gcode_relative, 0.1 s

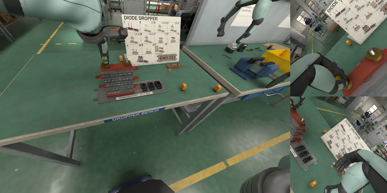R 465 -370 321, -1 0 -100, 98 20 -1, 43, tips 12 12 105, 20 67 105, 6 67 105. L 610 -1 190, 3 -1 -100, -100 0 -3, 1, tips 15 -32 104, 20 -41 104, 5 -50 105. Base. Camera 234 -29 397, 60 -25 -76, -29 -95 9

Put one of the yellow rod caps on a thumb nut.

T1 G91 G1 X0.4 Y0.0 Z-0.2 A0.0 B0.0 C0.0 S42.8
T2 G91 G1 X0.6 Y-0.9 Z2.7 A0.0 B0.0 C0.0 S0.0
